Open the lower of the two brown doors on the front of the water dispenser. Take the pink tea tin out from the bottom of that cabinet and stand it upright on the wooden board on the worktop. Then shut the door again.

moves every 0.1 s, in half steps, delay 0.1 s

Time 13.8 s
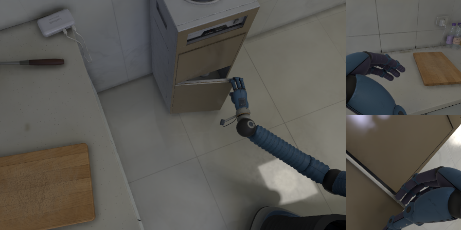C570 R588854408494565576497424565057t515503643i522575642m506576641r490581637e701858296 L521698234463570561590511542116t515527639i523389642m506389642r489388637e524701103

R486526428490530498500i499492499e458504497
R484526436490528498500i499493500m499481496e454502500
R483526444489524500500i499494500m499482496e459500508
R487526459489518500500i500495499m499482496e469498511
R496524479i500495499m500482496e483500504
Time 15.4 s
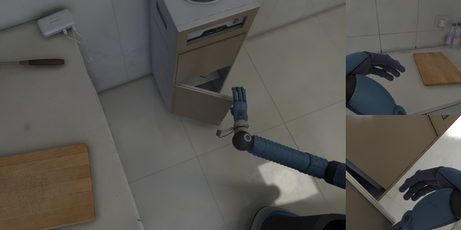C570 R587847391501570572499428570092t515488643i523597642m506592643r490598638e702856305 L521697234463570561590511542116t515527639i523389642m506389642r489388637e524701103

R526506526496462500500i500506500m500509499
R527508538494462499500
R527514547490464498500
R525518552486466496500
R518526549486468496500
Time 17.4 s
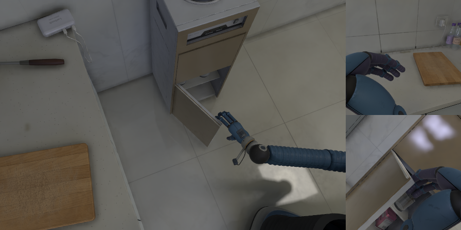C570 R576865360470584545454446570111t515478641i523605642m506605642r489605638e727848314 L521698235463570561590511542116t515527639i523389642m506389642r489388637e524701103

R443498440e436528466
R444498449e439524469
R454498460e448518473
R471498476498500504500
R495498491498504510500
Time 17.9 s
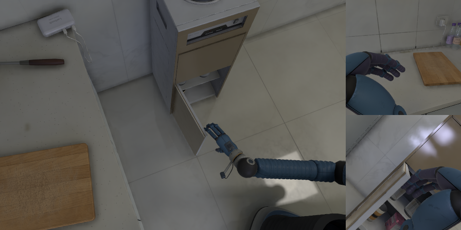C570 R562865347470584545454446570111t515478641i523605642m506605642r489605638e712855305 L521698235463570561590511542116t515527639i523389642m506389642r489388637e524701103

R521498507495506517500
R539500520493508525500
R553500528492512529500
R556504531490514533500
R552508536492514534500
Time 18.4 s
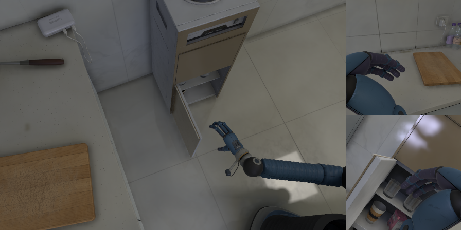C570 R569865350457579543471442577111t515478641i523605642m506605642r489605638e720855299 L521698234463570561590511542116t515527639i523389642m506389642r489388637e524701103

R544516539492514534500
R534524543491514535500
R524530545491514535500
R516536548492516534500
R511542549490516533500
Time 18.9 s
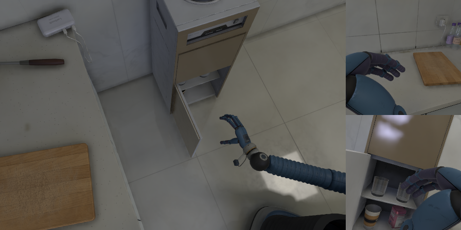C570 R577870361439566544500444583111t515478641i523605642m506605642r489605638e729854288 L521698235463570561590511542116t515527639i523389642m506389642r489388637e524701103

R509544550489514535500e486504498
R508542552491514535500e484504511
R507542553492514534500e474508495
R506544551490514533500e469510495
R504542550489516535500e475502526
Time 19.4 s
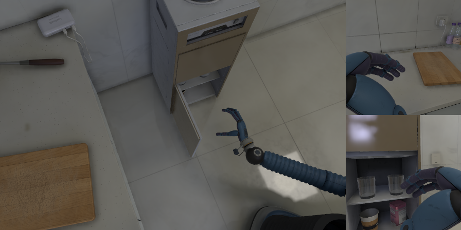C570 R579881374428550547524454586111t515478641i523605642m506605642r489605638e725856284 L521698235463570561590511542116t515527639i523389642m506389642r489388637e524701103

R506542551491516535500e473502532
R506542551492514534500e467506516
R504544550490514533500e458508506
R504542550489514535500e455508509
R504542550489514535500e453508512
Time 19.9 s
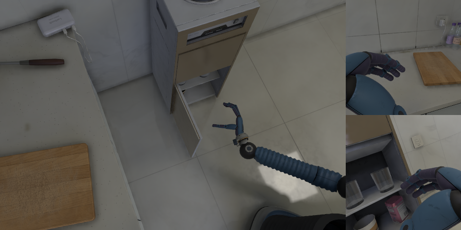C570 R579893389421528554549475584111t515478641i523605642m506605642r489605638e717857289 L521698235463570561590511542116t515527639i523389642m506389642r489388637e524701103

R505544548490514533500e452506514
R504538545491514531500e451504518
R502532540492512527500
R502526529493510521500
R502512516
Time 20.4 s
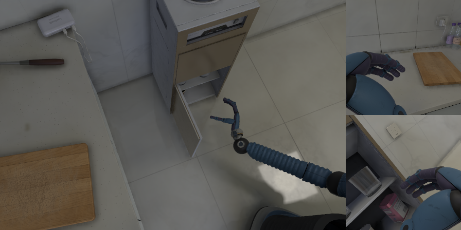C570 R580902400422511561561496579111t515478641i523605642m506605642r489605638e706858293 L521698235463570561590511542116t515527639i523389642m506389642r489388637e524701103

hold
hold
hold
R501500498
R503506499e497508501 L503494499e499504502
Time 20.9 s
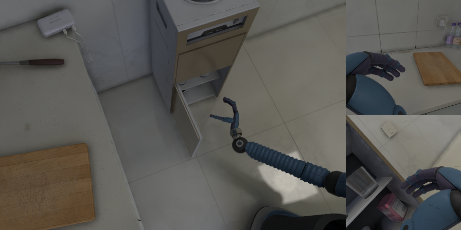C570 R581904402423509563563500578111t515478641i523605642m506605642r489605638e704858294 L521698235463570561590511542116t515527639i523389642m506389642r489388637e524701103

R503514499e499516502 Le497508503
R504522500e500524500 L504494502e495516507
R503524499e500532500 L504492502e491520511
R503528499e500538500 Le490526513
R503534499e502544501 Le489530515
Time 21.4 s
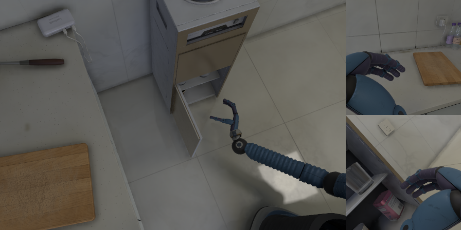C570 R581910402423509563563500578111t515478641i523605642m506605642r489605638e704863294 L521698235463571561590511542116t515527639i523389642m506389642r489388637e523703104

R500534500500500500500e500548500 Le489530515
R500536500e501550498 Le488532517
R500536500e500550500 Le488534519
R500536500500500500500e500550500 Le487534520
R500534500e500550500 Le487534520
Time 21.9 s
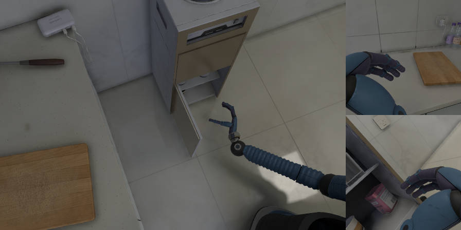C570 R582920402423510563563500577111t515478641i523605642m506605642r489605638e705876293 L521698235464571561590511542116t515527639i523389642m506389642r489388637e520711108

R497532501e499546502 L504496500e488532519
R497526501e498542504 L503496499e488530517
R497518501e497534501 L502498501e490526513
R497516501e497528501 Le491522511
R495508502501500503500e495520502 L502498501
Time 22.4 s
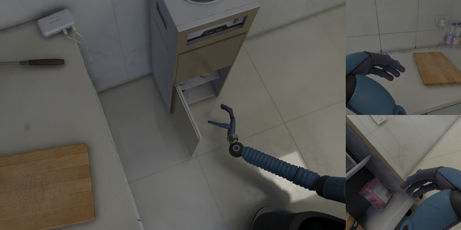C570 R581929402423510563563500577111t515478641i523605642m506605642r489605638e706887293 L521698235463571561590511542116t515527639i523389642m506389642r489388637e518718113

R497502501e495510502
R498496499
R500496500
hold
L500502500
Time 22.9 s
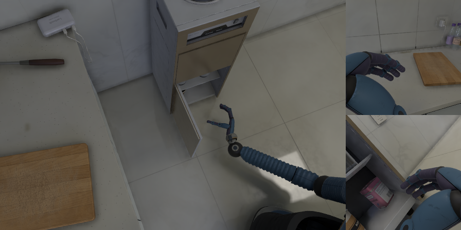C570 R580929402423509563563500577111t515478641i523605642m506605642r489605638e705890293 L521697235463570561590511542116t515527639i523389642m506389642r489388637e517719114

hold
Rt501507502i501518495m500515499r499514498
Rt501509501i501522493m499523496r497522494
Rt501508501i501522492m499523495r496522493
Rt501506501i501521489m499517495r496519492
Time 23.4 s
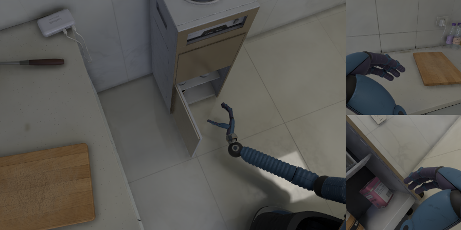C570 R580929402423509563563500577116t516484642i524620638m506618641r488618636e705890293 L521698235463570561590511542116t515527639i523389642m506389642r489388637e517719114

Rt501506502i502520488m500512497r498513495
Rt501506503i502518488m500509499r499510496
Rt501506502i501512491m500507499r499507497
Rt501508502i500508494m500507499r499507497
Rt501508501i500505497m500507499r500506498
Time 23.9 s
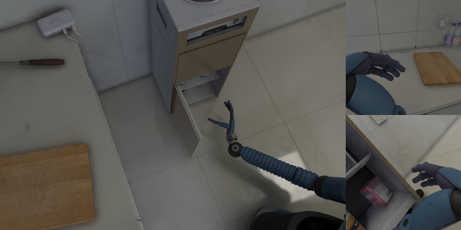C570 R581930402423509563563500577116t517493645i526649622m505640636r484640627e705890293 L521698235463570561590511542116t515527639i523389642m506389642r489388637e517719114

Rt501508501m500507498r500506498
Rt500502500m500507498r500506498
Rt499494496m500508497r499506496
Rt499491495m500507497r499506496
R490498507t499494496m500506497
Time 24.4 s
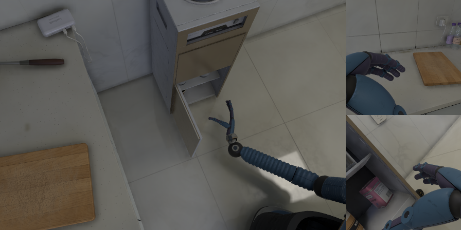C570 R581930402423509563563500577116t517497644i526654619m505654632r484652622e705890293 L521698235463570561590511542116t515527639i523389642m506389642r489388637e517719114

R472502525
R452504545500498500500
R440506561
R441506570500498500500
R447502575e432490564
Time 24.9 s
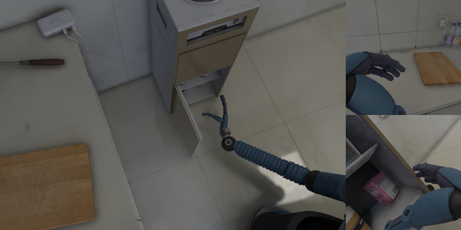C570 R570931413422509562562500578116t517493642i526654619m505658630r483655619e695890300 L521698235463570561590511542116t515527639i523389642m506389642r489388637e517719114

R457500577500498500500
R464498578
R472498575
R477496567
R485496548
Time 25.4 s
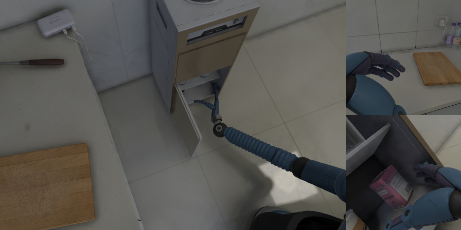C570 R560932431421508561562500579116t517493642i526654619m505658630r483655619e679886316 L521698235463570561590511542116t515527639i523389642m506389642r489388637e517719114

R492496523
hold
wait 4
R501496498
hold
hold
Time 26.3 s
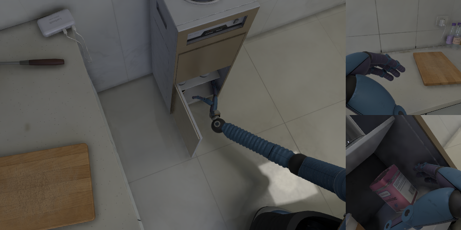C570 R558932438422508561562500579116t517493642i526654619m505658630r483655620e675885320 L521698235463570561590511542116t515527639i523389642m506389642r489388637e517719114

hold
R492496523
R483496545
R479494554
R483496549
R484494546
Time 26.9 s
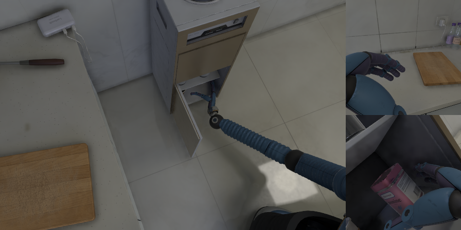C570 R555932445421508561562500579116t517493642i526654619m505658630r483655620e669882325 L521698235463570561590511542116t515527639i523389642m506389642r489388637e517719114

R483494543r500501499
R484494541
R487494540
R491496525
hold
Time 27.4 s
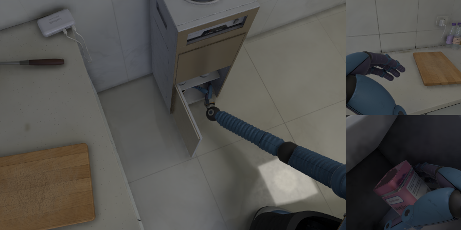C570 R551932457421508561562500579116t517493642i526654619m505658630r483655620e659876334 L521698235463570561590511542116t515527639i523389642m506389642r489388637e517719114

Rr501502498
Rr501503498
Rt499497502i498473518m500475511r504479513
R503494503500502500500t498493500i497452523m501448512r506451518
R500494509t498492499i497457519m501449509r505451515
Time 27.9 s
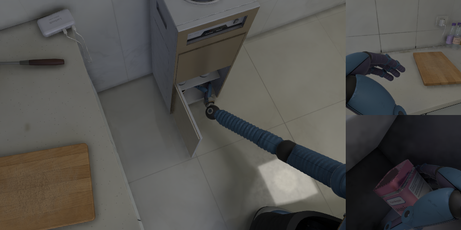C570 R551932458421508561562500579116t517493642i526649623m505653633r485652622e658876335 L521698235463570561590511542116t515527639i523389642m506389642r489388637e517719114

R497496512500502500500i499481507m501467501r502467505
R498496514500502500500t500502500i500496502m500498500r500493500
R500494515500504500500t500514504i500493502m500501501
R500494515t500524505i499486502m500499501r500502500
R501494513500502500500t501525500i499484501m500493500
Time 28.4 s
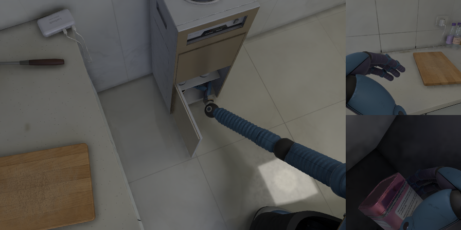C570 R551932462423508563564500577096t515494645i523604643m506606643r489604637e655874337 L521698235463570561590511542116t515527639i523389642m506389642r489388637e517719114

R501496513500502500500t500487495i500504498m500500499r500498500
R499494513500504500500i500507498m500500499r500495500
R499494513m500497500r500495500
R500494509t500499499i500495500m500497500r500496500
R500494509500502500500t500514502i500489501m500496500
